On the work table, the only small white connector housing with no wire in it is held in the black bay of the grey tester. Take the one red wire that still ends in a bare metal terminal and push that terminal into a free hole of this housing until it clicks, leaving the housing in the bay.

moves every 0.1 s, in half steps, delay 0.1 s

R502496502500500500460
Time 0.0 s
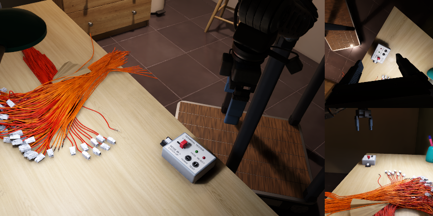C544 R551617377500600500485500401094e597593445

R489506495494502501460
R468522487484508500460e500508502
R447538480475512501500e501516506
R433544477469514503460e495524505
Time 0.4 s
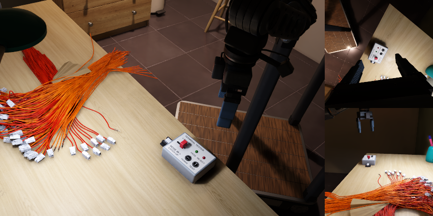C544 R544622374500599490480490402082e597595446

R420550480466516505460e488536508
R415554485467516503460
R410556492469518503460
R407558502472520504463
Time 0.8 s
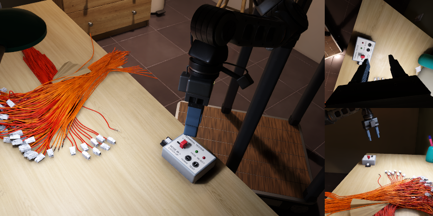C544 R526634370495594467469467411046e593603447

R408556510479520504500
R407556521485518501500e462534506
R411556532492518498500e457524501
R412556544501518496500
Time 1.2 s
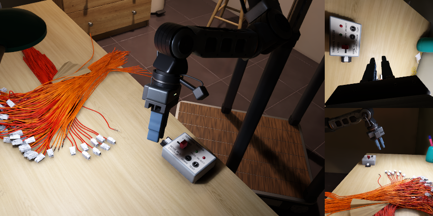C544 R506648374489590458458458420018e585611449

R417554553508520493500
R423552563515520489500
R429550570521518486500
R439544575526518485500
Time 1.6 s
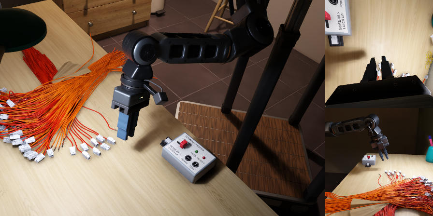C544 R488660387491595469444470423018e572614448

R448536577528518484500
R457530576529516482500e438488494
R467520568524514483500
R477512556519512486500
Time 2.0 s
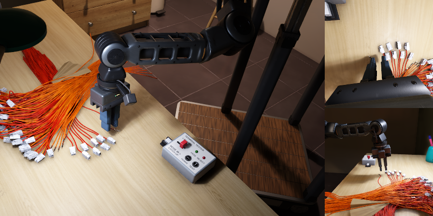C544 R478667402501599489432493427018e559612447

R487506538514506491500
hold
R501496504
hold
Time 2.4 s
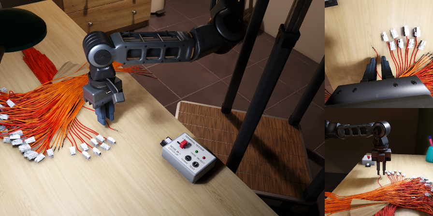C544 R477668407505600495430500429018e555612447

hold
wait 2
R504492501
hold
hold
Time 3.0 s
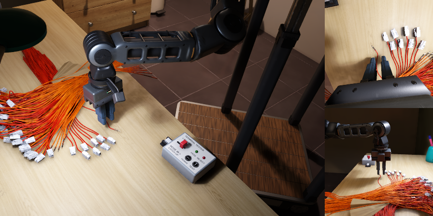C544 R477668407505600495430500428018e555612447

hold
R511512498503502503500
R517528496507502508500
R515530497507500508500
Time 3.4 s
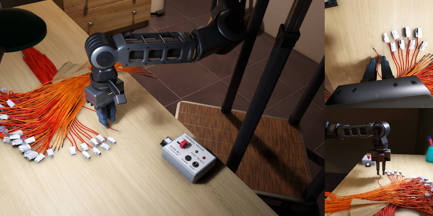C544 R479671406502600498430500429018e557614448

R508522500505500505500
R506512499
R504508501
hold
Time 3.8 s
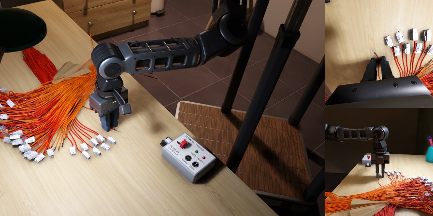C544 R479674406500600500430500429018e558616449

hold
R504504499
R507498497498500500482
hold
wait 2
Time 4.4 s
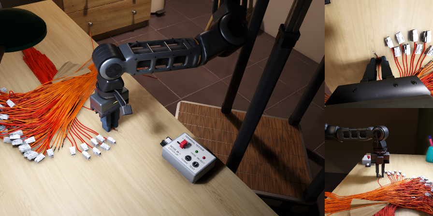C544 R480674406500600500430500429018e558616449

hold
R500498500500500500500
hold
hold
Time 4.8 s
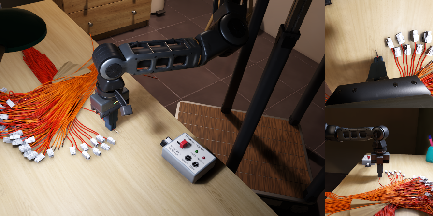C544 R480674406500600501429501429001e558616449

hold
hold
R500498502498500500510
R500498502498500500508
hold
